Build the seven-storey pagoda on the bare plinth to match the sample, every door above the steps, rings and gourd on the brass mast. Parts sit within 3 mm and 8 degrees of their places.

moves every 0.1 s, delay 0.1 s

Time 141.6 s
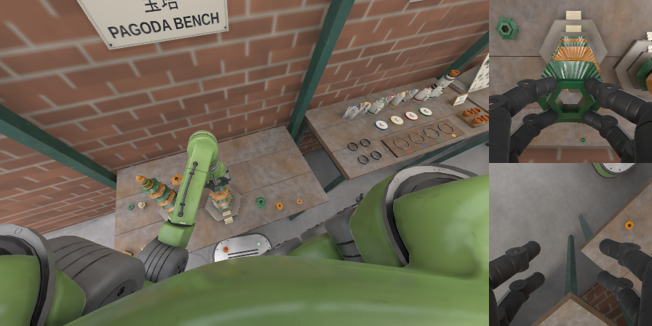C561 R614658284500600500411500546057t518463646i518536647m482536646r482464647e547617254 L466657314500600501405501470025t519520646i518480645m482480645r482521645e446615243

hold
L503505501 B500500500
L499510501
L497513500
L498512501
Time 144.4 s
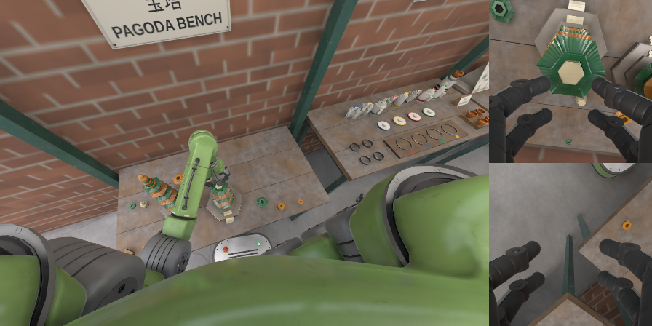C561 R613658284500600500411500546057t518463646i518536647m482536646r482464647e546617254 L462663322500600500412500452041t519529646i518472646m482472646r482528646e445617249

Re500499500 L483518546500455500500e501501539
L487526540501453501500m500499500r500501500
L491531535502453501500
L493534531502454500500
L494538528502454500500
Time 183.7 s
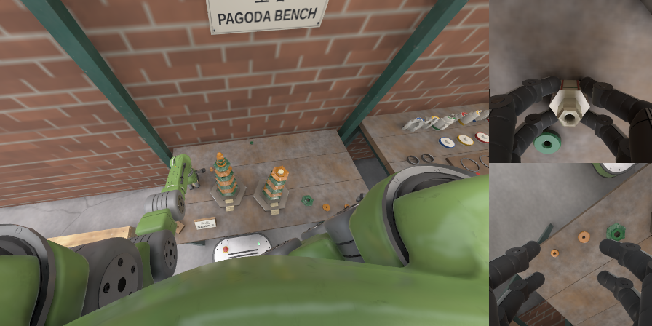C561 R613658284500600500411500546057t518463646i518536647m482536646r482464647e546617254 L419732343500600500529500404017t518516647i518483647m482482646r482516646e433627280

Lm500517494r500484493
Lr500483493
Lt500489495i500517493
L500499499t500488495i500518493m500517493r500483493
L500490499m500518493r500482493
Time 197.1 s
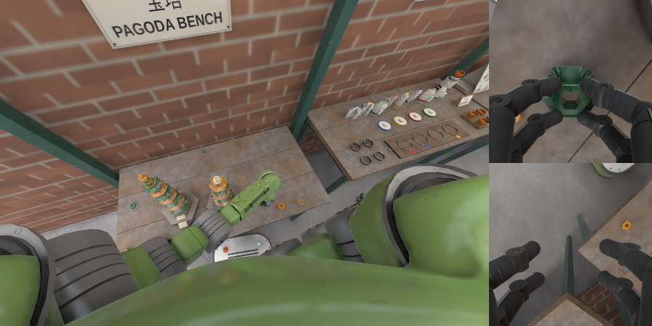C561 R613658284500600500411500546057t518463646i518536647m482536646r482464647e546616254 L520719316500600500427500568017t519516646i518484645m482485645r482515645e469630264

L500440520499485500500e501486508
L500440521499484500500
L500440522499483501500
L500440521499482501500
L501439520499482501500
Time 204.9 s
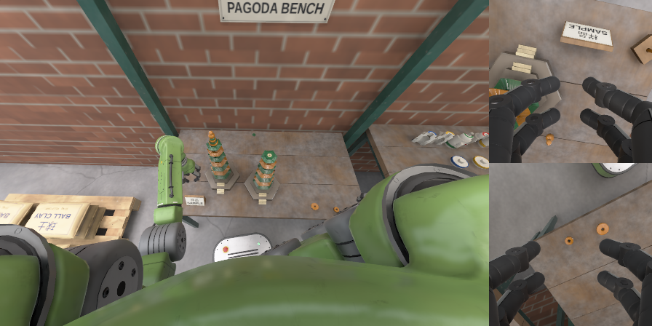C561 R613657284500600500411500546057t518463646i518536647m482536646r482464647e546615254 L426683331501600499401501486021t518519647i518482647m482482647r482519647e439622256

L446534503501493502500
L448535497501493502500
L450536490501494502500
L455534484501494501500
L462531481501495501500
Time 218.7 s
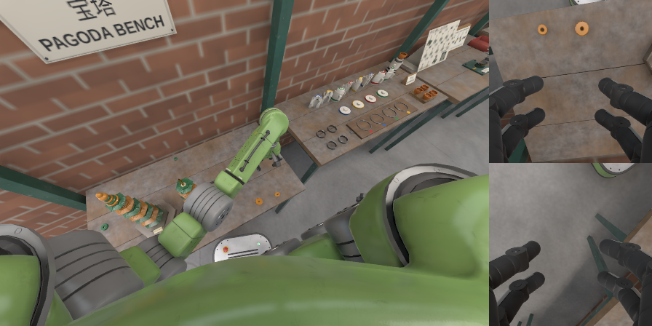C561 R613658284500600500411500546057t518463646i518536647m482536646r482464647e545616254 L517661335500600499405500469053t518535647i518466647m482465646r482534646e471607275

L496560483
L496559483
L497560483
L497559483
L497555484
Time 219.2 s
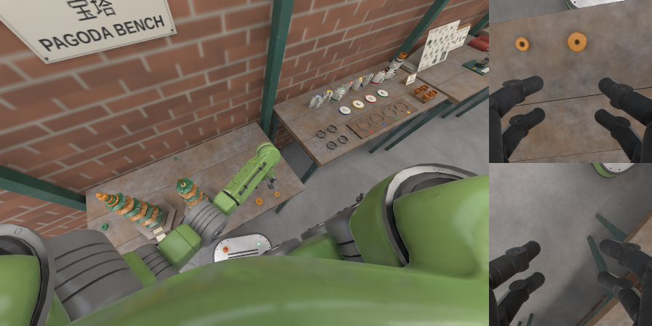C561 R613658284500600500411500546057t518463646i518536647m482536646r482464647e545616254 L515693326500600499405500470053t518535647i518466647m482465646r482534646e467621267

L497549486
L498538489501500500500
L499526493
Re500499500 L500513496e499509497
hold
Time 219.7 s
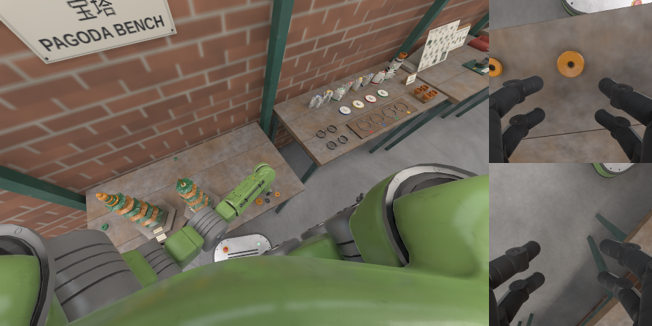C561 R613658284500600500411500546057t518463646i518536647m482536646r482464647e545616254 L514716320499600500405499470053t518535647i518466647m482465646r482534646e467628265

hold
hold
L499511500
L499522501
L500530501
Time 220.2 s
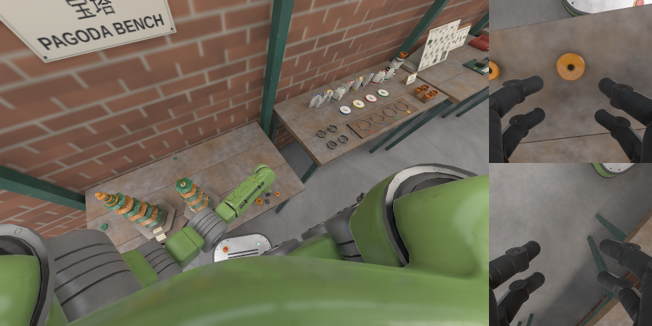C561 R613657284500600500411500546057t518463646i518536647m482536646r482464647e545615254 L513718320500600500405500470053t518535647i518466647m482465646r482534646e467629265

L500533501t500497500i500503500m500503500r500498500
L499529500t500495500i500505500m500508500r500492500
L499520500t500495500i500505500m500505500r500495500
L500510499t500495500i500506500m500505500r500495500
L500503499t500495500i500506500m500505500r500495500
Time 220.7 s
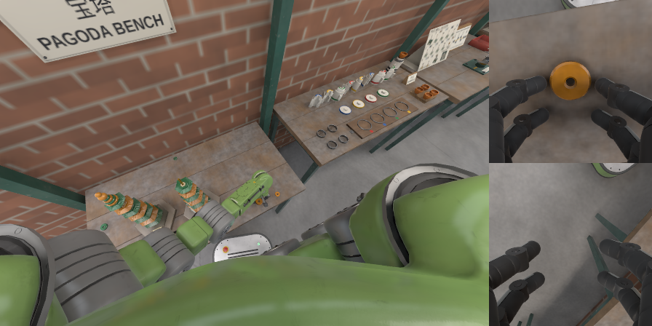C561 R613657284500600500411500546057t518463646i518536647m482536646r482464647e545615254 L513733320499600499405499470045t518530647i518469647m482471646r482529646e471629270

Lt500498500i500503500m500503500r500497500
Lt500494498i500509498m500508498r500491498
L498502498500500500500t500490497i500516496m500513496r500486496
Lt500489497i500517495m500514496r500486496
Li500517496
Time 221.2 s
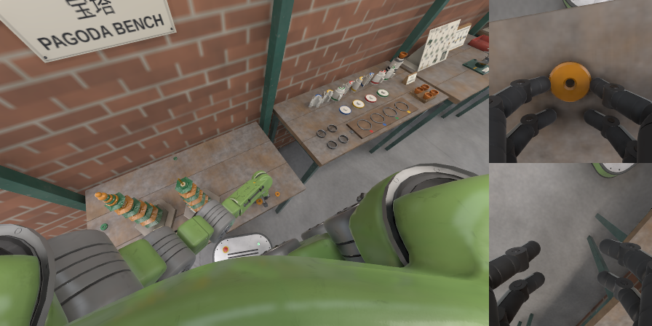C561 R613657284500600500411500546057t518463646i518536647m482536646r482464647e545615254 L514733320500600500405500470036t518525646i518474646m482480645r482520645e471630270

Lt500491498i500515497m500503500r500497500
Lt500494499i500511498m500497502r500503502
Lt500495499i500508498m500494502r500506502
L499500499t500497499i500506499m500492502r500508502
L499493499t500497500i500504500m500493502r500507502
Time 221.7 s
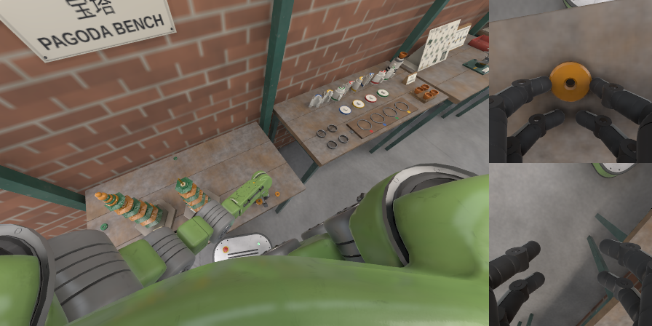C561 R613657284500600500411500546057t518463646i518536647m482536646r482464647e545615254 L513733320500600500405500470035t518525646i518474646m482486644r482515644e471630270

L500482500t500498500m500495502
L502467502i500503500m500496501r500503501
L503456503500501500500i500503499r500503500
L506447507500502500500t500498499r500502500
L508442510500502500500m500499500
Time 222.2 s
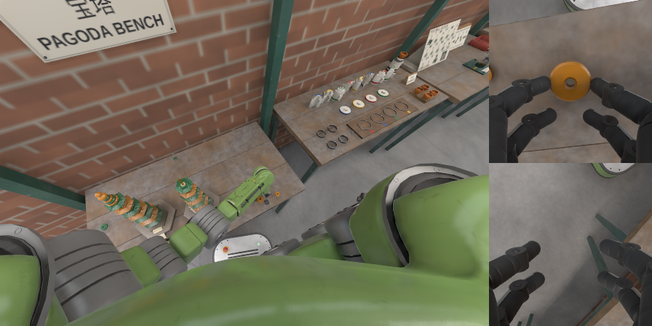C561 R613657284500600500411500546057t518463646i518536647m482536646r482464647e545615254 L514720321501600500405501470037t518526647i518473647m482478646r482522646e467629266

L510440513499503500500
L510440513499503501500t500495499i500507498m500503499r500497499
L510439514499503501500t500493498i500510497m500507498r500493498
L510439514499503500500t500492498i500511497m500508498r500492498
L510439514499504500500t500493498i500510498m500505499r500496499
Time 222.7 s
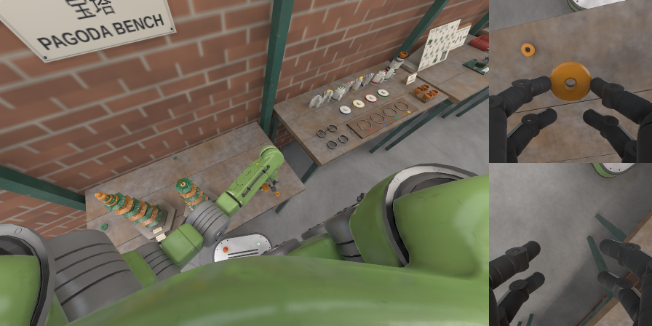C561 R613657284500600500411500546057t518463646i518536647m482536646r482464647e545615254 L519689327501600501403501475036t518526646i518474646m482480645r482520645e469620268

L509440513500504500500t500495499i500508498m500500501r500500501e512473515
L509439513500503500500t500496499i500506499m500497501r500503501e513472516
L509438513499503501500t500497499i500505499m500495501r500504501e513469517
L508438513499503501500i500504500r500504501
L507440512500503500500t500498500i500503500m500496501r500504501
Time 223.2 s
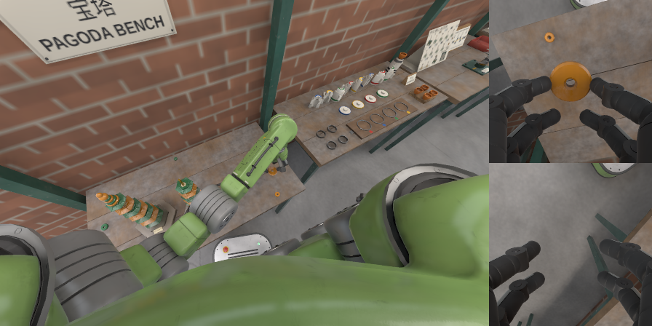C561 R613658284500600500411500546057t518463646i518536647m482536646r482464647e545615254 L524657334501600500402501481036t518526646i518474647m482481645r482519645e475606276

L506444511500503500500
L506449509i500504499
L504460506500501500500
L502473503i500503499r500501500
L501486501m500499500
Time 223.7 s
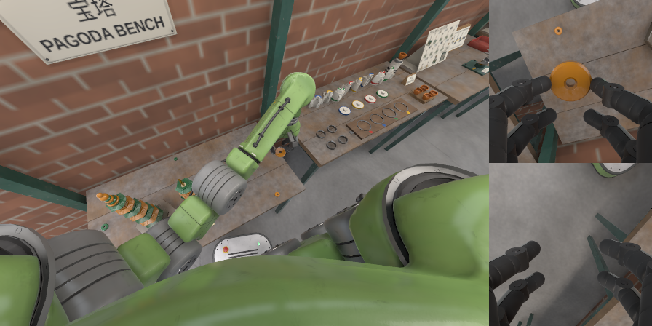C561 R613659284500600500411500546057t518463646i518536647m482536646r482464647e545616253 L528630340501600500401501485037t518526647i518474647m482478646r482522646e480587282

Lr500501500
Lt500498499
hold
Lt500497499i500504499m500501500r500499500
Lt500495499i500507498m500504499r500496499 B499506502
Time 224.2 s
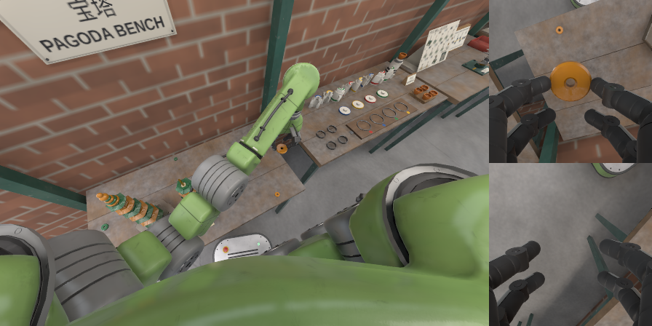C561 R613659284500600500411500546057t518463646i518536647m482536646r482464647e545615254 L528626340501600500401501485037t518526647i518473647m482477646r482523646e481585283

Lt500493498i500509497m500506498r500494498 B497515504
Li500509498r500495499 B495527507
Lt500495499i500507499m500501500r500499500 B494537511
Lt500496499i500506499m500498501r500502501 B492547514
Lt500497500i500505499m500497501r500503501 B490554516
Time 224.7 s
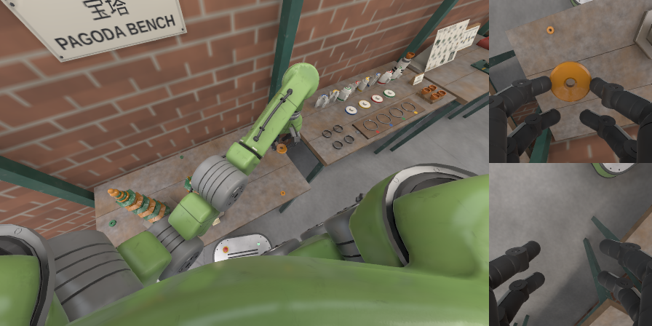C561 R612659284499600500411499546057t518463646i518536647m482536646r482464647e543615253 L527626340500600500401500485036t518525646i518474647m482482645r482518645e478585282

Lt500498500i500504499m500497501r500503501 B489559517
Lm500497501r500503501 B488563518
Li500503499 B488565519
Lt500498499m500498500r500502500 B488566519
B488564519
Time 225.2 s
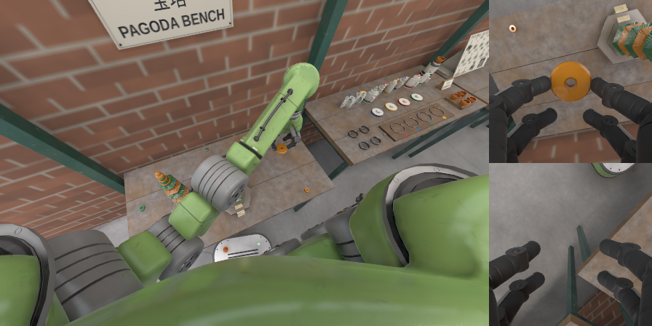C561 R613659284500600500411500546057t518463646i518536647m482536646r482464647e545615253 L528626340501600500401501485037t518526647i518474647m482478646r482522646e480585283

Li500502500 B488561518
Lt500496499i500504499m500502499r500499499 B490555516
Lt500493498i500509498m500506498r500494498 B491548514
Lt500492498i500511497m500507498r500493498 B493539512
B495529509
